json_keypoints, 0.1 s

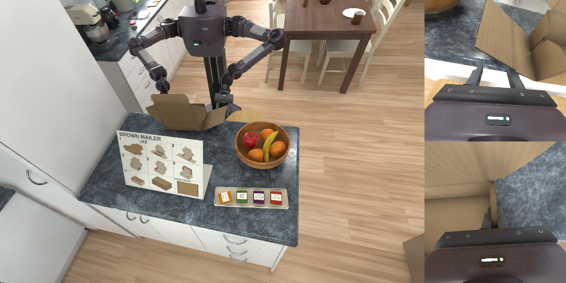R 665 -120 932, 49 5 -87, 4 -100 -3, 9. L 565 202 919, 82 -1 -57, 5 -100 8, 55. Base. Camera 1482 476 1885, -57 -23 -79, -22 97 -13
{"right": {"points": [605.8, -125.8, 1036.3, 664.0, -105.7, 932.3, 665.1, -134.7, 931.4]}, "left": {"points": [466.0, 203.1, 987.2, 566.6, 165.3, 922.1, 562.8, 239.5, 915.9]}, "base": [0.0, 0.0, 0.000]}

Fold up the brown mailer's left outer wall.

{"right": {"points": [604.4, -124.8, 1033.8, 663.4, -111.6, 929.7, 664.6, -131.6, 929.8]}, "left": {"points": [474.7, 198.8, 1024.4, 570.7, 151.4, 958.6, 566.8, 224.3, 942.8]}}
